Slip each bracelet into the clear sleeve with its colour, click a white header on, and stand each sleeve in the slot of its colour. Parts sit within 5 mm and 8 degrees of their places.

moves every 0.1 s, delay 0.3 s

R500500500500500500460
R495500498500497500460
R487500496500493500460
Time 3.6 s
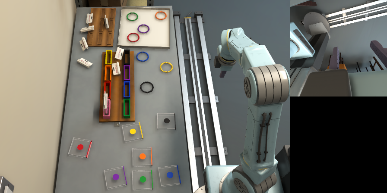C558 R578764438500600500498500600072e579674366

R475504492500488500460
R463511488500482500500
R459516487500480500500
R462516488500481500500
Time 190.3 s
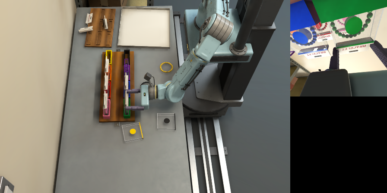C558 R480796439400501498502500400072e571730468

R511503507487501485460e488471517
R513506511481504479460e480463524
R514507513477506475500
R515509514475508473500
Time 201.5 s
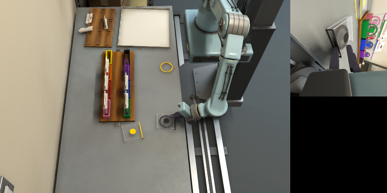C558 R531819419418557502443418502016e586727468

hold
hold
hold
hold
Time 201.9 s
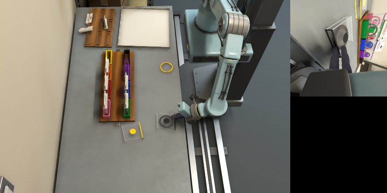C558 R531819419418557502443418502006e586727468

R499497500
R497492500
R495489500
R494489500
R493490500
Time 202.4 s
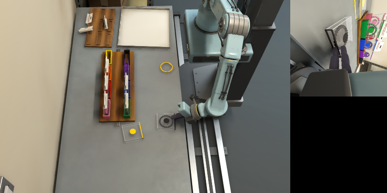C558 R531818419418557502443418501005e586725469

R492490500
R492491500
R493492501
R494493501
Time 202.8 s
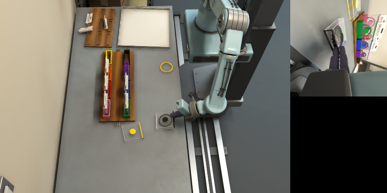C558 R529812419418557502443418502002e584722471

R494494500
R496496500
R499498500
hold
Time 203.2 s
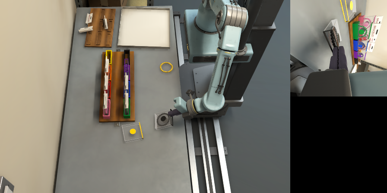C558 R526809419418558502443418501001e582720472

hold
R498491500
R496482501
R492474508500500498500
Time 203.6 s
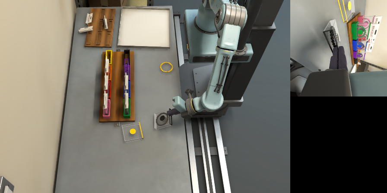C558 R525808419418558502442418502001e582719472

R488470516500500495500
R483467525500500491500
R479467532500500489500
R476468536500500488500
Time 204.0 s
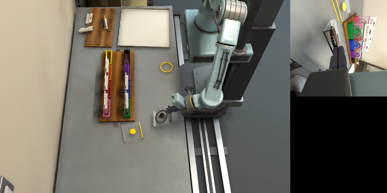C558 R523800421420559502441420501001e579711478

R476470537500500488500
R476472537501500488500
R475473538501500487500
R474475540500499486500
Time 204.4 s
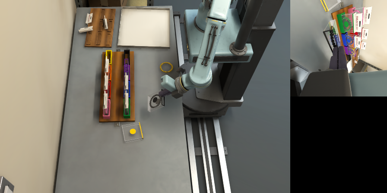C558 R514786435430572502428430502001e569694495

R474477540500499486500
R474479540500500486500
R474481541500500486500
R473483543500499486500
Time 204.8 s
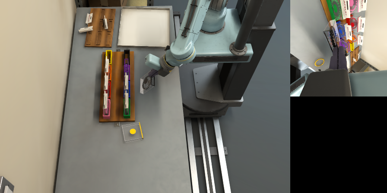C558 R503774453446584502416446501001e560684514

R473486543500499486500
R472490544500499485500
R472496544500499485500
R472505543500499486500
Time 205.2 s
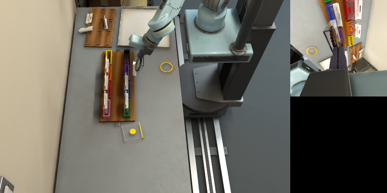C558 R492766471464593501407464500001e553679529

R473515542500499486500
R476528537500499488500
R481537529500499490500
R488542518500499494500
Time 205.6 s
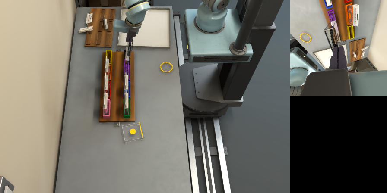C558 R480766490485599500401485500001e542681538

R493541511500500497500
R497532505
R499521502
R500511500
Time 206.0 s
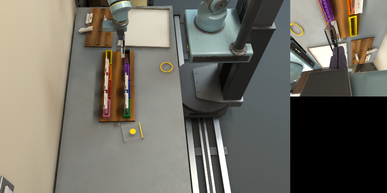C558 R473782501499600500400499498001e530688540

hold
hold
hold
R504501504500500498500
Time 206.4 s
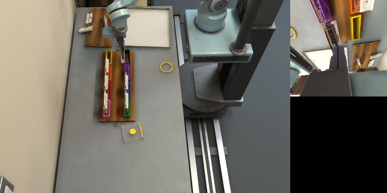C558 R473790502499600500400499499001e527691539

R508503508499499498500
R510503509499499498500
R509503507499500498500
R504506504
